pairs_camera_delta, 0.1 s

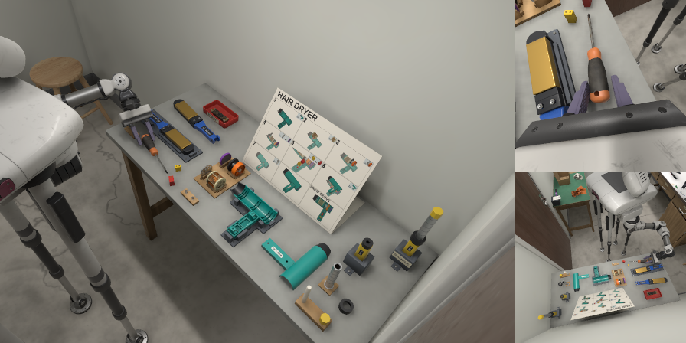R -415 -118 1399, 34 92 18, -83 39 -41, 40. Base. Camera 1021, 7 -66 -75

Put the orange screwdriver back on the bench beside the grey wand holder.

position x=+2 y=-18 z=-22 rotation rx=+0.0 ry=-3.1 rz=-0.4 | base forward=+0 left=+0 turn_left=+0.0
